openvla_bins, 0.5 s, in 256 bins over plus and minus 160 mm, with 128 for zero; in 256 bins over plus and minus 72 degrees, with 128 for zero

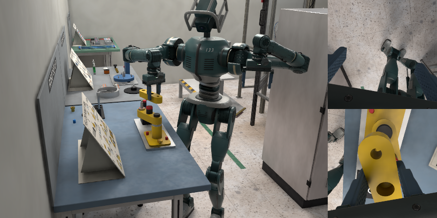R -51 -63 1663, -1 94 35, -79 21 -58, 44. L 443 -115 1561, -1 94 35, -98 -7 18, 110. Base. Camera 1608, 0 -94 -35

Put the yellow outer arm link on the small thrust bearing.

112 115 164 128 183 148 79 128 128 128 128 128 128 255 128 128 128
